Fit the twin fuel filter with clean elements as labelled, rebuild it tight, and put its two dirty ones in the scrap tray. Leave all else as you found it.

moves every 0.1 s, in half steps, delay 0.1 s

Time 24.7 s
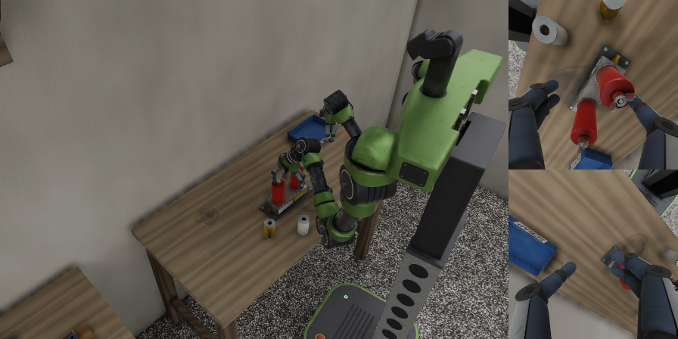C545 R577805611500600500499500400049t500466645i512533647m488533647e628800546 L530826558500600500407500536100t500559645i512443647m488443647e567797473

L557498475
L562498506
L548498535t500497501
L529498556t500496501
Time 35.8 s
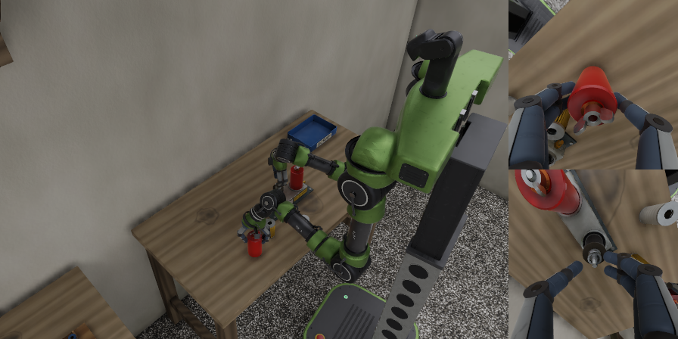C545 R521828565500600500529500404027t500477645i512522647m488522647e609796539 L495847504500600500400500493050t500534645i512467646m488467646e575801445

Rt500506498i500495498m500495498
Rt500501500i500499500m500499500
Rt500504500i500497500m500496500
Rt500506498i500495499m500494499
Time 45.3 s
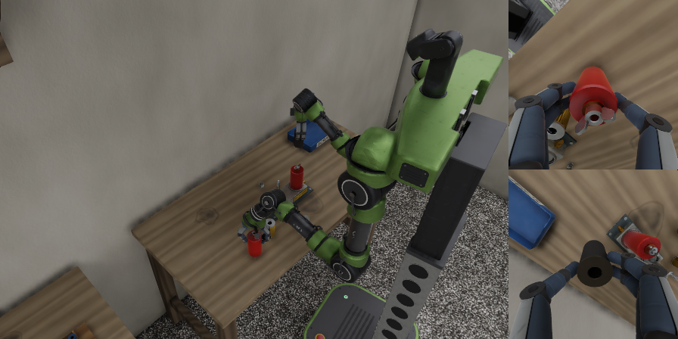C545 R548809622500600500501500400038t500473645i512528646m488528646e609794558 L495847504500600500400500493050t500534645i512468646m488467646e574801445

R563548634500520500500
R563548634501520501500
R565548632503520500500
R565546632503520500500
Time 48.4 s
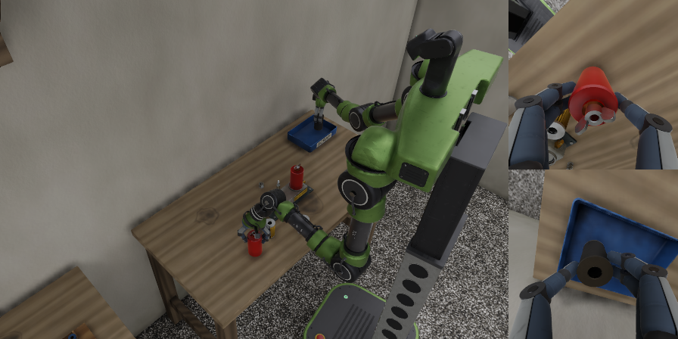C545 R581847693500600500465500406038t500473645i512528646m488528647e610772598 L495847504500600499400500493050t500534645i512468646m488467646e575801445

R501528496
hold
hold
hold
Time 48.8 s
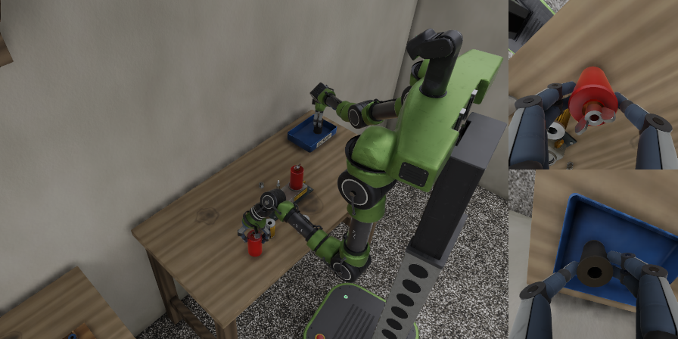C545 R581851693499600500465500406038t500473645i512528646m488528646e609770600 L495847504500600499400500493050t500534645i512468646m488467646e575801445

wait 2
R500496497t500506499i500494499m500495499
R500494497t500501500i500500501m500500501
Rt500499500i500502500m500502500
R501490496t500497500i500503500m500503500
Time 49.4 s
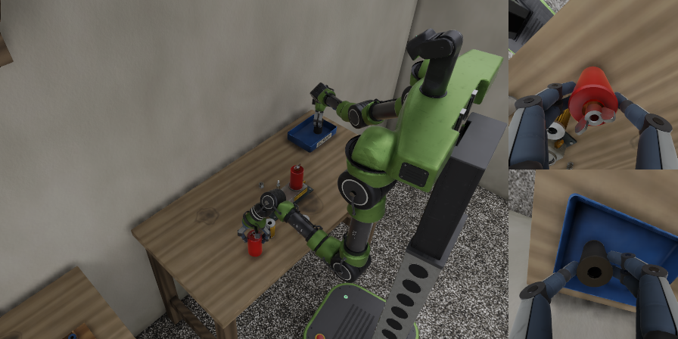C545 R581851693499600500465500406039t500472645i512529647m488528647e609770600 L495847504500600499400500493050t500534645i512468646m488467646e574801445

R501470496t500496499i500504499m500504499
R500444492t500491500i500507500m500507500
R495424469500494500500t500484500i500515500m500515500
R488420436500486500500t500485501i500514500m500514500
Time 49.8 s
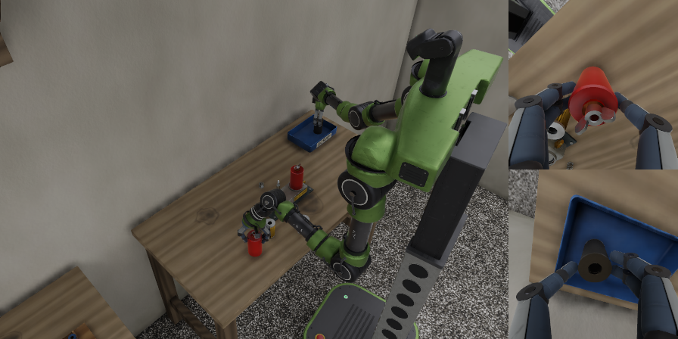C545 R581848693499600500465500406048t500468645i512533647m488533647e610771599 L495847504500600499400500493050t500534645i512468646m488467646e575801445

R482428398500478500500m500511500
R475440371500472500500t500495500
R472450354499470499500
R471456347499468499500
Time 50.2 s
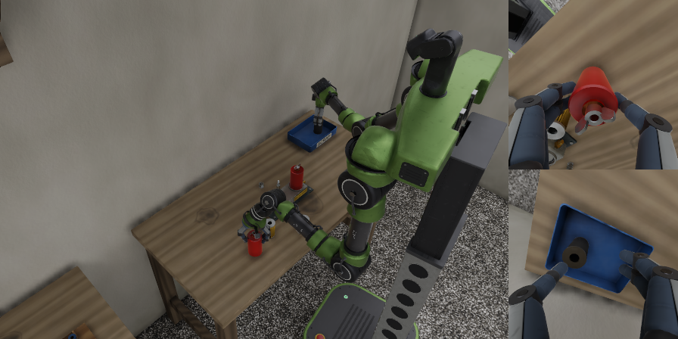C545 R579837681499600501474501403076t500453646i512546647m488546647e613783585 L495847504500600499400500493050t500534645i512468646m488467646e575801445

R472458345499468499500
R471460344499468499500
R471460344497468500500
R469460345497466500500
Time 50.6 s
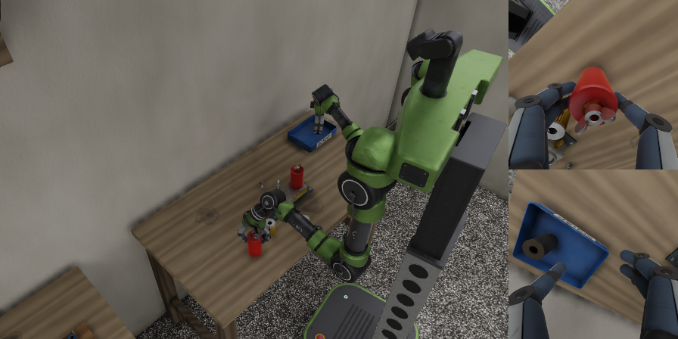C545 R574830657500600501491501400077t500452645i512547647m488547647e617793568 L495847504500600499400500493050t500534645i512468646m488467646e574801445

R469460345499466501500
R471460347500466500500
R471460347500468500500
R472460345497468500500
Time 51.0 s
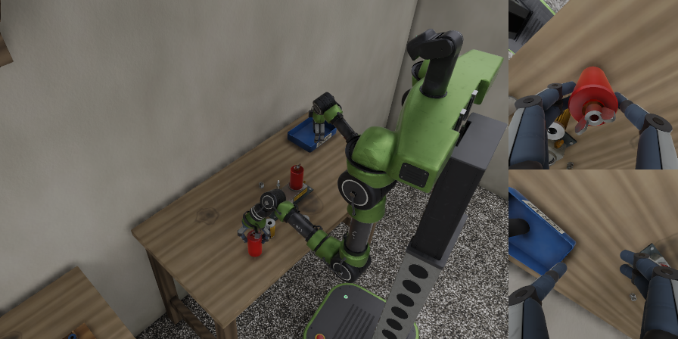C545 R569824634500600501508501400077t500452645i512547647m488547647e623798554 L495847504500600499400500493050t500534645i512468646m488467646e574801445

R472460345497468500500
R469464345497466500500
R469470345499466499500
R471476344499466499500
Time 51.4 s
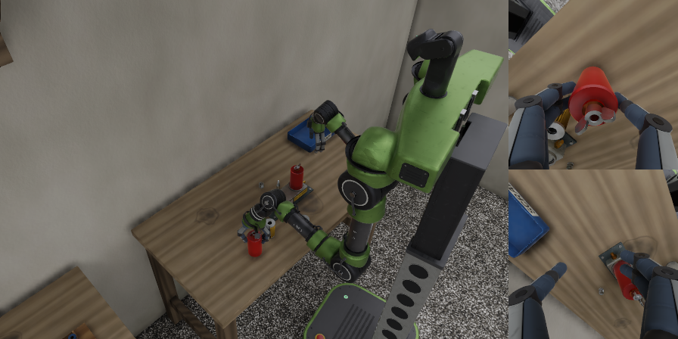C545 R564818610500600501525501403077t500452645i512547647m488547647e628800544 L495847504500600499400500493050t500534645i512468646m488467646e574801445

R469486343497466500500
R469492343497466500500
R471502341497468500500
R471510344499468501500
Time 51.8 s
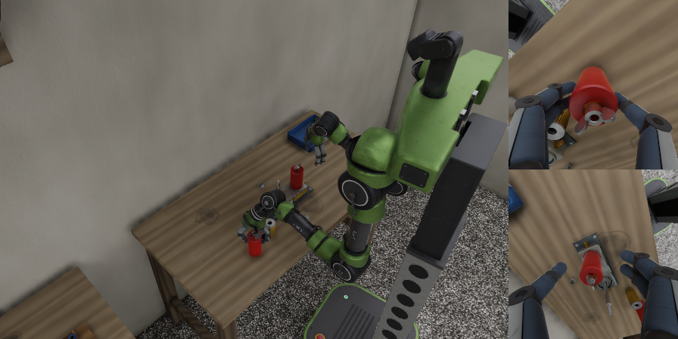C545 R559815586500600501543500410077t500452645i512547647m488547647e634801538 L495847504500600499400500493050t500534645i512468646m488467646e574801445

R471528347499468501500
R472546351497468500500
R472564357497470500500
R475578362497470500500
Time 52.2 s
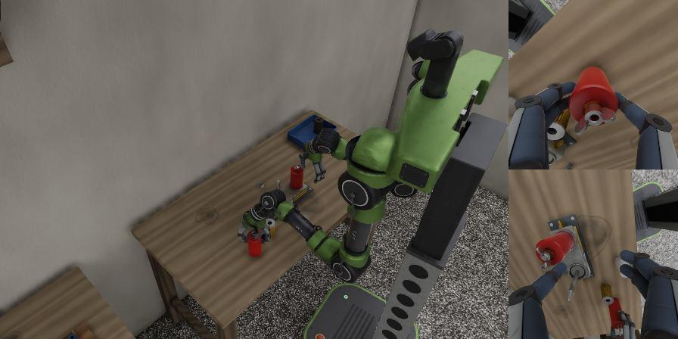C545 R554818563500600501557501418077t500452645i512547647m488547647e640801536 L495847504500600499400500493050t500534645i512468646m488467646e574801445

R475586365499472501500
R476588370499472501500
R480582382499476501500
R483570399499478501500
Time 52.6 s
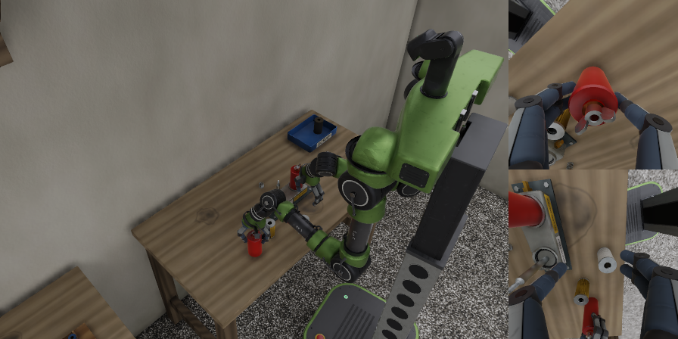C545 R550830542500600501569500428077t500452645i512547647m488547647e643801537 L495847504500600499400500493050t500534645i512468646m488467646e574801445

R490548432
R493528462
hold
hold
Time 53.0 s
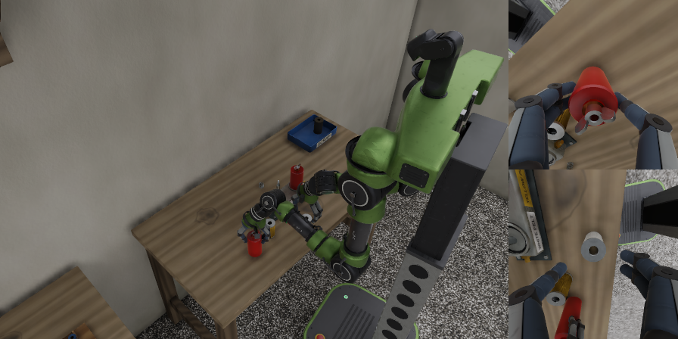C545 R547839530500600500576500435077t500452645i512547647m488547647e643801537 L495847504500600500400500493050t500534645i512468646m488467646e574801445

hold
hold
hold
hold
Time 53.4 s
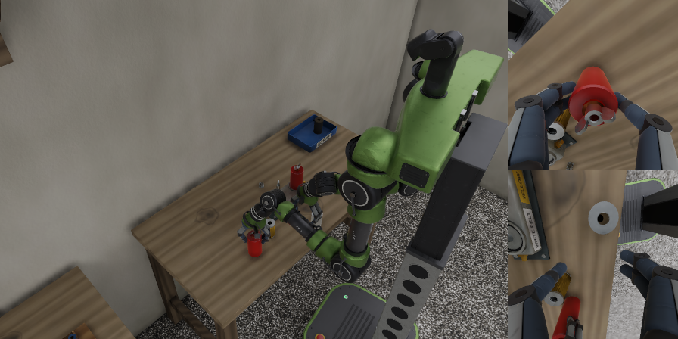C545 R547840529500600500576500435077t500452645i512547647m488547647e643801537 L495847504500600500400500493050t500534645i512468646m488467646e574801445

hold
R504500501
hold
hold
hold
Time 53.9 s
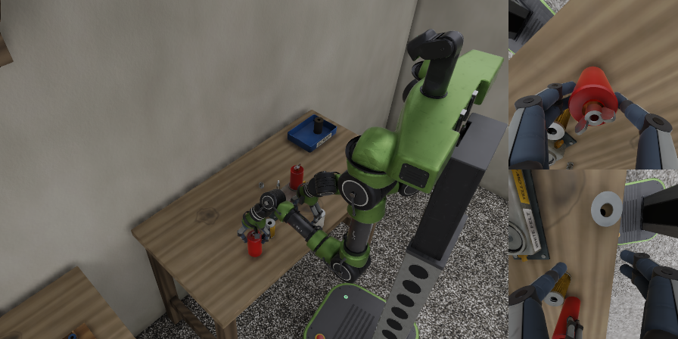C545 R547840529500600500576500435077t500452645i512547647m488547647e643801537 L495847504500600500400500493050t500534645i512468646m488467646e574801445

hold
R521498510500508500500
R542498523501518499500
R566500536501530499500
R579500543500538500500
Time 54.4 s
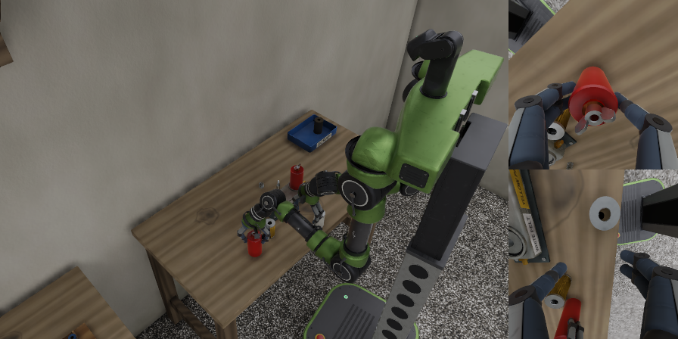C545 R549840530500600500574500432077t500452645i512547647m488547647e645801538 L495847504500600500400500493050t500534645i512468646m488467646e574801445

R580500542500538500500
R570500538500534500500
R546500525
hold
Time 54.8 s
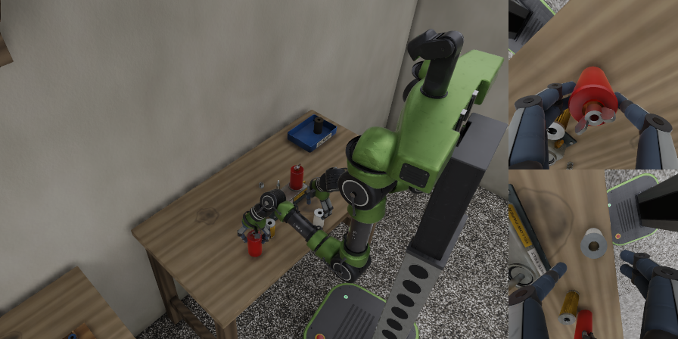C545 R561840537500600500559500420077t500452645i512547647m488547647e655799540 L495847504500600500400500493050t500534645i512468646m488467646e574801445

hold
hold
hold
R504498499
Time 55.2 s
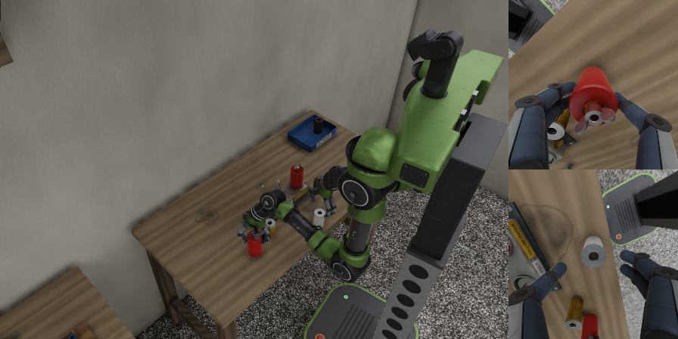C545 R564840539500600500555500417077t500452645i512547647m488547647e657799540 L495847504500600499400500493050t500534645i512468646m488467646e574801445

hold
hold
hold
R500526500t500504500i500496500m500496500
R500550500t500512500i500488500m500488500
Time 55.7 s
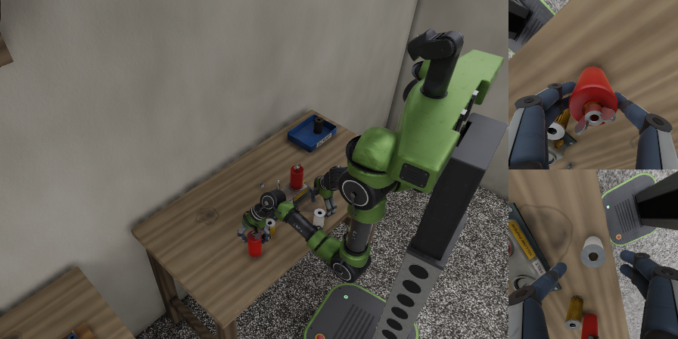C545 R564840539500600500555500417077t500452645i512547647m488547647e657799540 L495847504500600499400500493050t500534645i512468646m488467646e574801445

R500570500t500512500i500488500
R501572499t500512500i500488500m500488500
R501554499t500512500i500488500m500488500
Rt500512500i500488500m500488500
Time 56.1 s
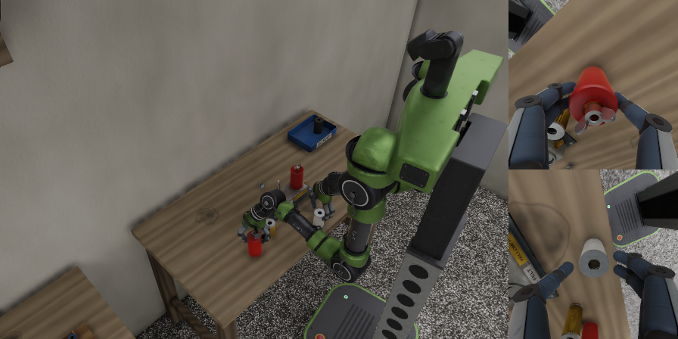C545 R564849539500600500555500417055t500464645i512535647m488536647e658799540 L495847504500600499400500493050t500534645i512468646m488467646e574801445

R501512499500500500500t500501500i500499500m500498500
Rt500505499i500497499m500496499
Rt500509497i500494498m500493498
Rt500514496i500490497m500490497
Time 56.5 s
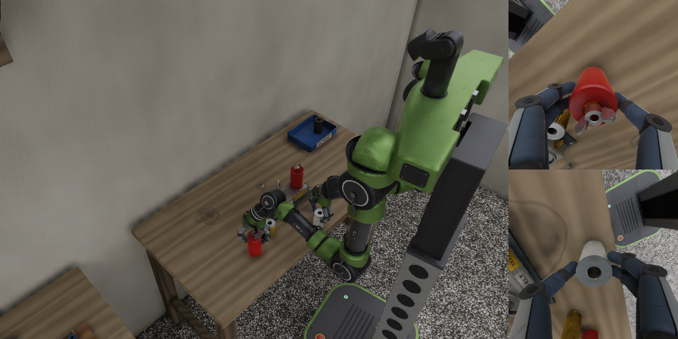C545 R564853539500600500555500417041t500470646i512529647m488529647e658799540 L495847504500600500400500493050t500534645i512468646m488467646e574801445

Ri500491498
Ri500490498m500489498
R501494499
R496468504500502500500
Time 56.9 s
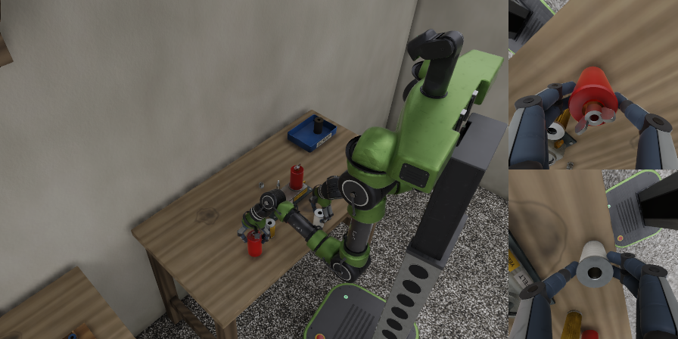C545 R564853539501600500555500417037t500473645i512527646m488528646e658799540 L495847504500600499400500493050t500534645i512468646m488467646e574801445

R486438508500504500500
R466410522500508500500
R447392532500510500500
R433384540500514500500
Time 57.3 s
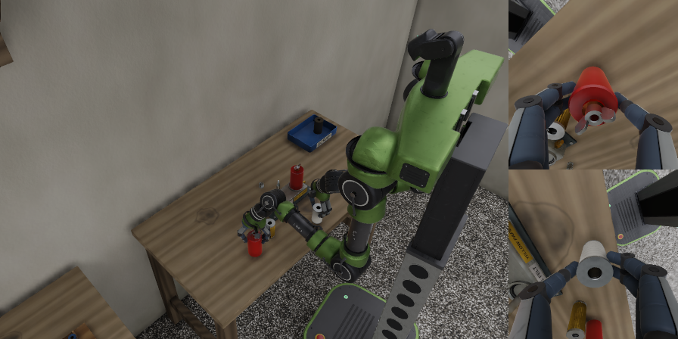C545 R561844541500600500553500415037t500473645i512527646m488527647e655799539 L495847504500600499400500493050t500534645i512468646m488467646e574801445

R429380544500514500500
R426380547500514500500
R426380547500516500500
R422382548500516500500
